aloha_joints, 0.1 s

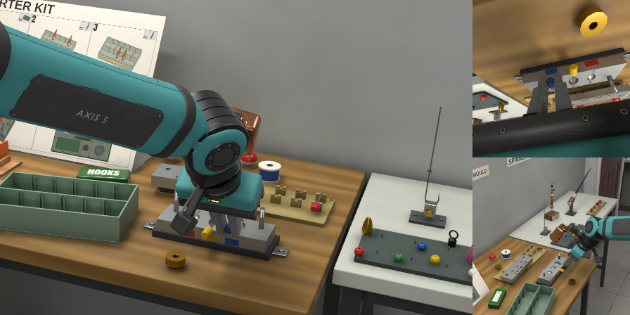R joints 8 -14 128 24 39 -45, 591 -13 55, 50 20 -85, -37 93 0, 11. Camera -188 -631 581, 73 57 -39, 64 -77 6
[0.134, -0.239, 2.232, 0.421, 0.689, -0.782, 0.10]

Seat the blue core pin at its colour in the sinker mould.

[0.132, -0.227, 2.250, 0.435, 0.661, -0.799, 0.00]
